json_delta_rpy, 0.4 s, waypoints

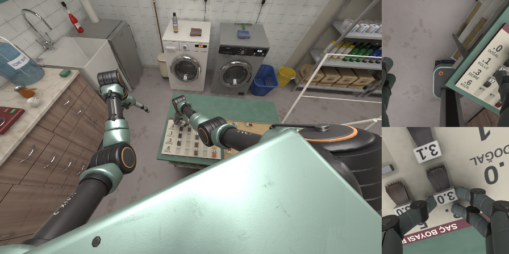R 576 -163 38, -1 1 -100, 73 68 0, 20, tips 0 -19 145, 12 20 147, -12 15 145. L 615 92 251, 0 0 -100, 0 -100 0, 126, tips 0 75 145, 12 -74 147, -12 -74 147. Base. Head -24 60. Camera 117 -28 829, 45 -20 -87, -41 -91 0

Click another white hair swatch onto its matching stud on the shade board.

{"right": {"position": {"x": -0.3, "y": -0.2, "z": -2.8}, "rotation": {"roll": 0.0, "pitch": -0.1, "yaw": 0.0}, "grip": 0.04, "thumb": {"thumb_x": 0.0, "thumb_y": 5.2, "thumb_z": -1.7}, "index": {"index_x": 0.0, "index_y": -6.9, "index_z": -1.9}, "middle": {"middle_x": 0.0, "middle_y": 0.0, "middle_z": -0.1}}, "left": {"position": {"x": -0.3, "y": -0.2, "z": 0.2}}, "base": {"forward": -0.1, "left": 0.0, "turn_left": 0.0}}
